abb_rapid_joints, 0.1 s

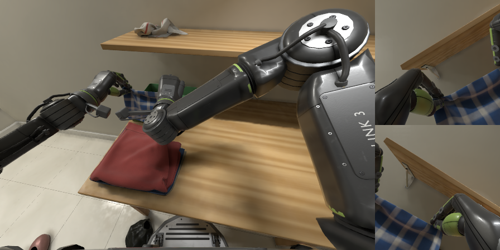R joints 119 -1 -114 111 -151 100 -53, 517 69 228, 79 2 -61, 61 -11 79, 0, tips 12 46 124, 21 47 125, 3 56 126, -12 47 122, -28 49 109. L joints 48 70 -41 125 19 -34 67, 546 233 224, 73 -30 -62, -61 11 -78, 0, tips 14 -36 125, 20 -50 125, 5 -53 124, -12 -47 121, -28 -49 109. Torso joints 263. Base. Head 0 46. Camera 102 2 473, 70 0 -72, 0 -100 0
T_ROB_R: MoveAbsJ [119.0,-1.0,-114.0,110.8,-150.9,100.0,-52.7], vmax, fine, tool0;
T_ROB_R: g_MoveTo 0.0;
T_ROB_R: Set_thumb [11.8,46.2,124.0];
T_ROB_R: Set_index [21.5,47.1,124.6];
T_ROB_R: Set_middle [2.8,55.7,125.6];
T_ROB_R: Set_ring [-12.3,47.2,121.7];
T_ROB_R: Set_little [-27.9,48.5,109.4];
T_ROB_L: MoveAbsJ [48.0,70.4,-41.2,124.9,19.1,-33.6,67.1], vmax, fine, tool0;
T_ROB_L: g_MoveTo 0.1;
T_ROB_L: Set_thumb [13.6,-36.3,125.0];
T_ROB_L: Set_index [19.6,-49.7,125.3];
T_ROB_L: Set_middle [4.8,-52.9,123.8];
T_ROB_L: Set_ring [-12.3,-47.3,121.4];
T_ROB_L: Set_little [-28.1,-48.8,109.1];
Set_torso [263.2];
Set_base [0.0,0.0,0.0];
Set_head [-0.1,45.8];

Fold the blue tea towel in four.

T_ROB_R: MoveAbsJ [118.8,-1.0,-114.7,110.2,-151.7,99.5,-52.5], vmax, fine, tool0;
T_ROB_R: Set_thumb [18.9,74.3,110.1];
T_ROB_R: Set_index [18.6,31.2,117.3];
T_ROB_R: Set_middle [4.2,45.9,121.1];
T_ROB_R: Set_ring [-12.4,47.7,121.7];
T_ROB_R: Set_little [-27.8,48.5,109.4];
T_ROB_L: MoveAbsJ [47.7,69.3,-41.1,124.0,17.8,-33.2,67.0], vmax, fine, tool0;
T_ROB_L: g_MoveTo 0.0;
T_ROB_L: Set_thumb [18.6,-67.7,111.5];
T_ROB_L: Set_index [19.4,-32.8,118.2];
T_ROB_L: Set_middle [4.8,-48.7,121.9];
T_ROB_L: Set_ring [-12.3,-47.7,121.1];
T_ROB_L: Set_little [-27.9,-49.6,109.0];
Set_base [-0.1,-0.1,0.0];
